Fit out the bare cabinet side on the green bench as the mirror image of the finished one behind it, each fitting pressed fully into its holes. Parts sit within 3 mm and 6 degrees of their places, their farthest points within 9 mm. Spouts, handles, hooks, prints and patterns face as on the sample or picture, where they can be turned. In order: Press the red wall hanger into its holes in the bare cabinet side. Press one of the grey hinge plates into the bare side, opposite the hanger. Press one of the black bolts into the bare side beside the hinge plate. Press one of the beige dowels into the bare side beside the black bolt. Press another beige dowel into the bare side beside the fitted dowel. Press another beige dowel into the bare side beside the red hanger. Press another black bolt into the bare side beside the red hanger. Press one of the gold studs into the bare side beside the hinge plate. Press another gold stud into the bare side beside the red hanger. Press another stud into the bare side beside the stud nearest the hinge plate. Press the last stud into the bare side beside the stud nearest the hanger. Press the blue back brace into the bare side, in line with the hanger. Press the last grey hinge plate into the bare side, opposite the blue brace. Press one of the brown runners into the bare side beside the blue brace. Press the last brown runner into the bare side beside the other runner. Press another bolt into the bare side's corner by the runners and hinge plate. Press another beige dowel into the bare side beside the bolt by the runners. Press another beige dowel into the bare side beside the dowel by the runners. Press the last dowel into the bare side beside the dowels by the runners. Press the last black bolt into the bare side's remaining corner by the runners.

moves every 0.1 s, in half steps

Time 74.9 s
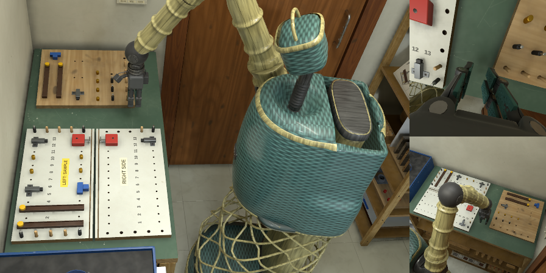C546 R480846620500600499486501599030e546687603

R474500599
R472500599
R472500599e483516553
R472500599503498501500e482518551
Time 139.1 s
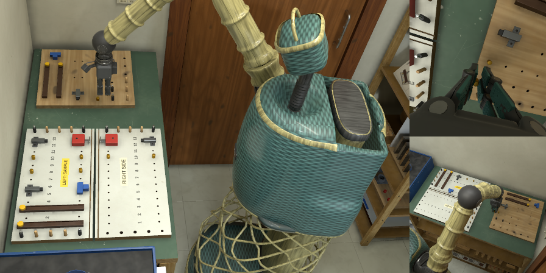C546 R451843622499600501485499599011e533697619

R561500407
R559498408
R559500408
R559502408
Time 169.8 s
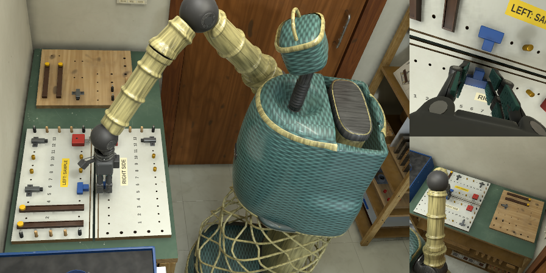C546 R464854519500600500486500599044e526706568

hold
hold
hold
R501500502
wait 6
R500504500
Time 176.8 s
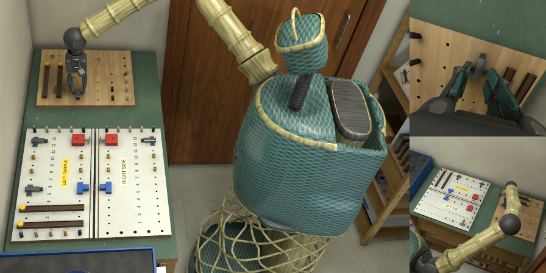C546 R421854638500600500401500486036e520737673

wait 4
R501498497
hold
hold
R499500498
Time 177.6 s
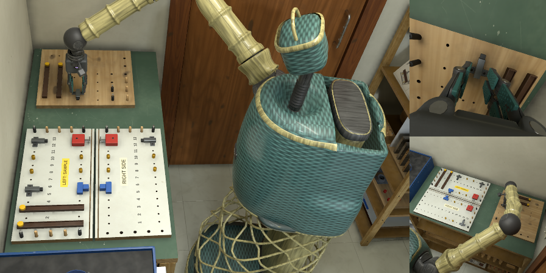C546 R421853638500600500401500486036e520737673

hold
hold
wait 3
R501506497500496500500
R503512496
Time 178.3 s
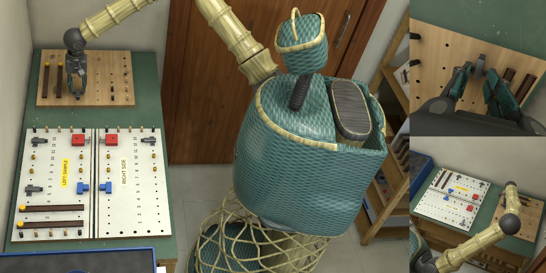C546 R421854637500600500401500485036e520737673

R501518497500498500500e493514504
R499520498
R500516500
R502508499
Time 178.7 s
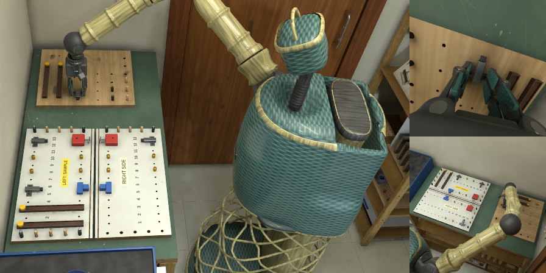C546 R421858637500600500401500484036e519740673

hold
hold
R500500500500500500464
hold
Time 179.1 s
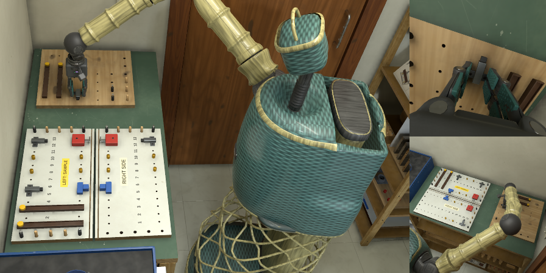C546 R421859637500600500401500484035e519740673

hold
hold
hold
hold
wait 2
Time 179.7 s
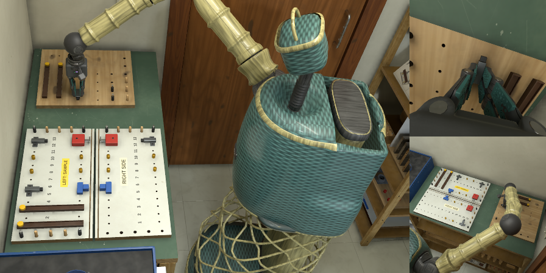C546 R421859637500600500401500484015e519740673

R499486498
R501470497
R502454499
R506444494500502500500
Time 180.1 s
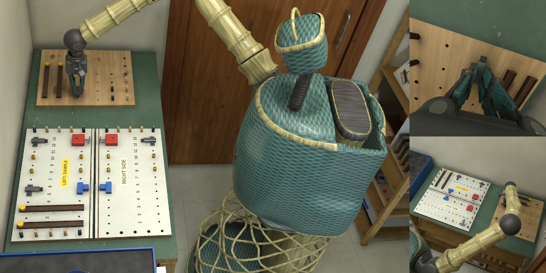C546 R421853637499600500401499484015e521737673

R524444469502512499500
R544452442502522499500e523450480
R560470422500530500500
R565488414499534498500
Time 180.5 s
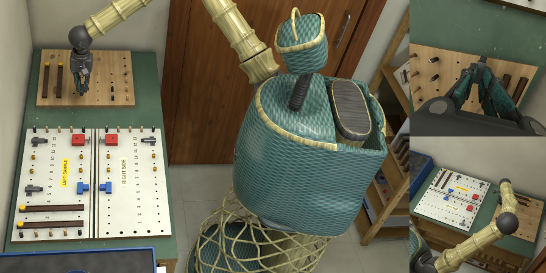C546 R429843626499600500400499499015e526727669

R567500413499534498500
R567502413499534498500
R567500413500536500500e511452449
R569498414500536500500e511454441
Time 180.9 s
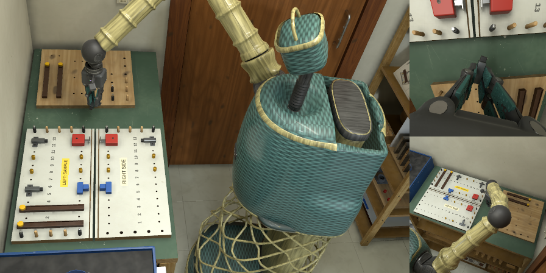C546 R444843607499600501403499526015e528715658

R568500415499534498500
R565500414499534498500
R566500412499536498500
R566498412498534501500
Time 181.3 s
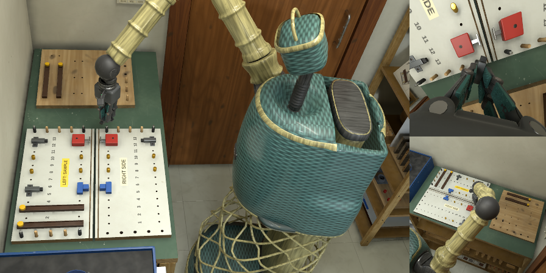C546 R459843589500600501414500551015e531704641

R567498413498534501500
R567500413499534498500
R567500413499534498500e517466415
R567500413497534499500e520470416
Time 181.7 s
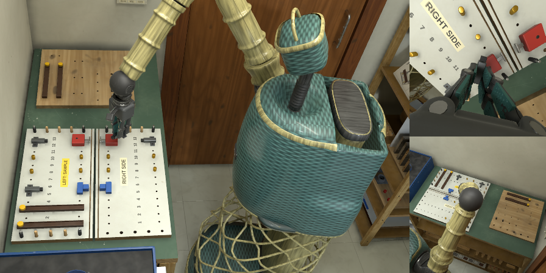C546 R474843570500600501430499571015e535696621

R567498413498536501500e526470410
R567500413500536500500e530474409
R567500411499534498500e532478409
R566500412497534499500
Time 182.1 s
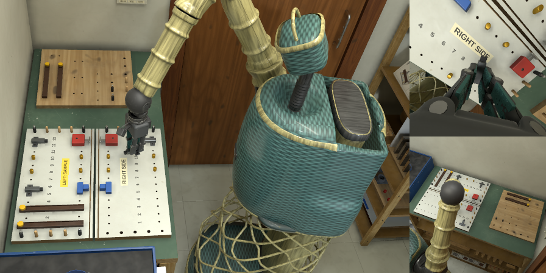C546 R489844551500600501452499587015e542689599

R567498413497534499500
R567500413497534499500
R564508417499532498500
R556516424499530498500
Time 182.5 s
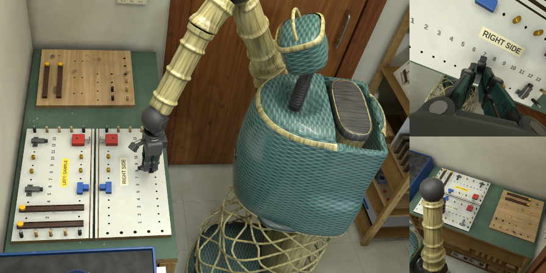C546 R503844533500600501476499597015e552686579

R538532445497520499500
R521544468498512501500
R508540486
R503528496
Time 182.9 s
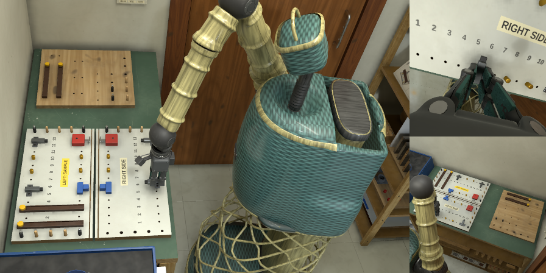C546 R509852525500600501487499599015e552690566

R500512500
R500502500
hold
hold
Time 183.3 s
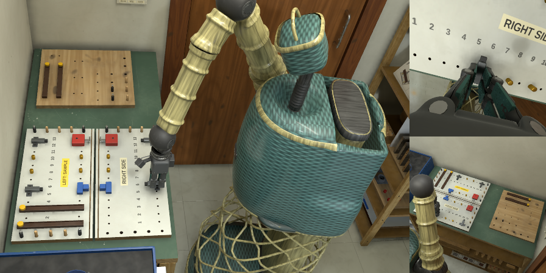C546 R509854525500600500487500599015e551691565

hold
hold
R501500502
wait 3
R500500500
hold
hold
R497502499
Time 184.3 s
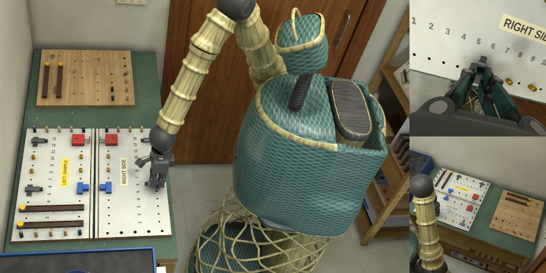C546 R509854525500600500487500599015e551691565

R497506499
R499508498e485506506
R499508498e482506510
R500510500e483508507
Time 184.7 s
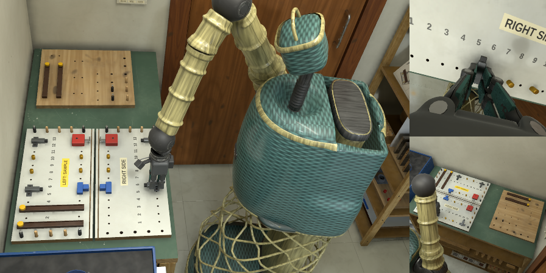C546 R509856525500600500487500599015e548692566

R500510500
R500508500
hold
hold
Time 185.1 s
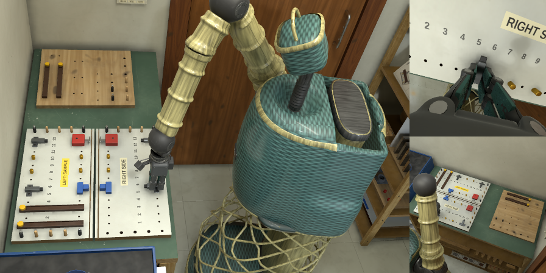C546 R509857525500600500487500599015e547693566

hold
R500506500e489504506
R500512500e482508505
R500516500e483510502
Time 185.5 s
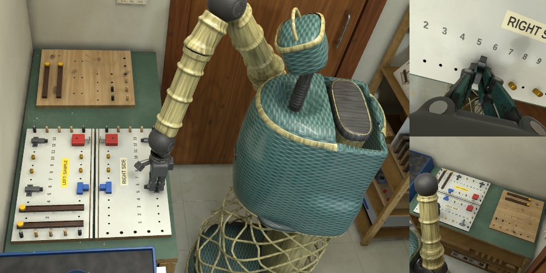C546 R509858525500600500486500599015e545693567

R498520501e481512499
R498526501e479516495
R498530501e480516488
hold
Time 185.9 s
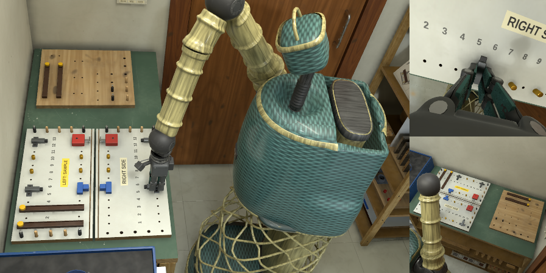C546 R509858525499600500486500599015e543694569

R498530501
hold
R498530501
R498528501
R498514501
R498500501
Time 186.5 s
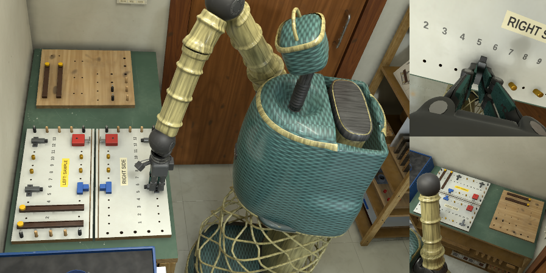C546 R509858525499600500486500599015e543694569

R500498500
R498496501
hold
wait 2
R498496501501500497514
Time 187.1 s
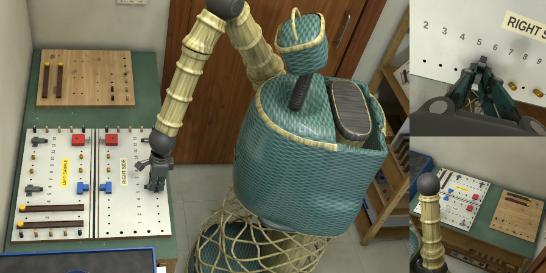C546 R509858525499600500486500599015e543694569

hold
R500498500
R502500499500500500500
R500484500
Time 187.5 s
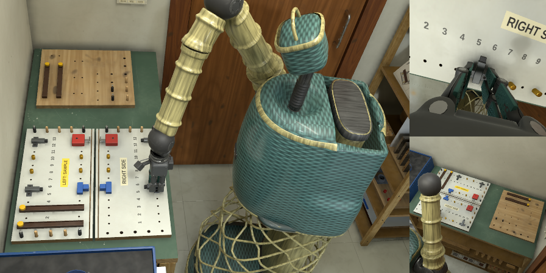C546 R509857525500600500486500599029e543693570

R499454503
R483442519500494500500
R459450545500484500500
R437470564500476500509
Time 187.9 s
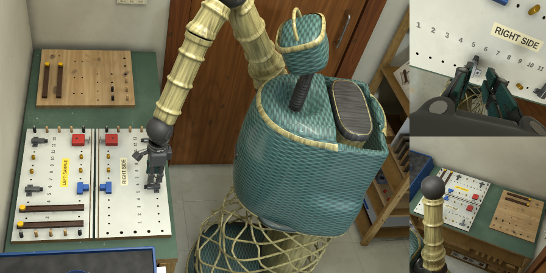C546 R504847530500600500481500598029e546689582

R427490574500474500500
R428498576502474499500e454522591
R428500576502474499500e456526590
R426502577500472500500
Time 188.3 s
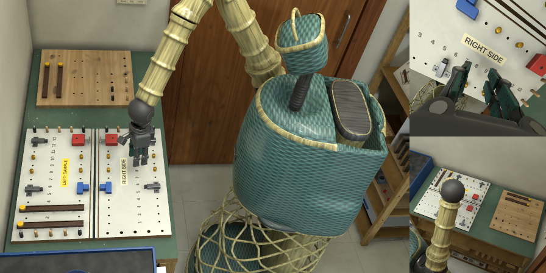C546 R488846546501600500462500592038e536693603

R428502576501472502500
R428500576501472502500
R427500574501474502500
R426500577501474502500
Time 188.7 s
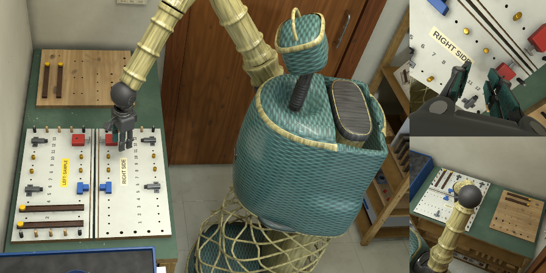C546 R472846563500600499443501582038e530700621

R428500576503472501500e476540581
R428498573502472499500e478542580
R427500574500474500500e480542572
R426500577501474502500e482542567
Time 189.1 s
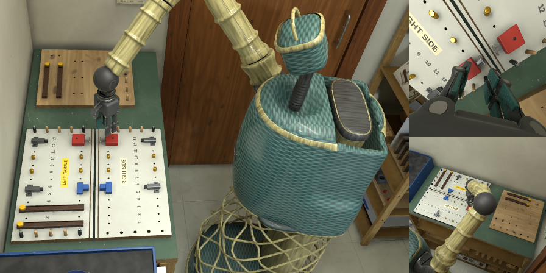C546 R456846580501600500427501569038e525709639

R428500576501472502500
R428500576501472502500
R427500574501474502500
R427500574500474500500
